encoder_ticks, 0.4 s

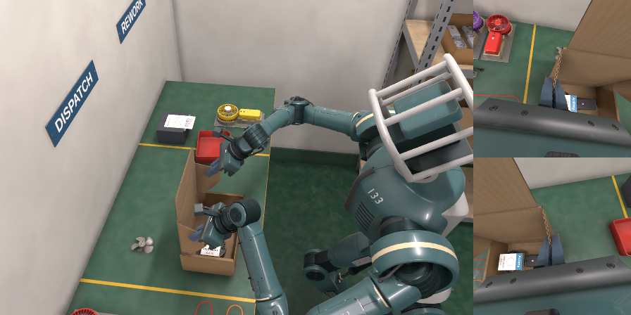R joints 71 36 -62 109 -136 88 55, 566 -127 197, 67 7 -74, 11 -99 1, 3. L joints 60 25 -46 107 -146 96 44, 571 108 196, 67 -9 -74, -14 -99 0, 3. Torso joints 327. Base. Camera 389 685 1120, 8 -69 -72, -99 -11 0
2861,2453,1343,3287,499,3046,2675,3,2726,2333,1523,3262,384,3137,2546,3,327,0,0,2048

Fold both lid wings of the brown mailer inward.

2849,2409,1315,3320,421,3144,2829,4,2787,2348,1386,3298,362,3171,2763,4,327,0,0,2048
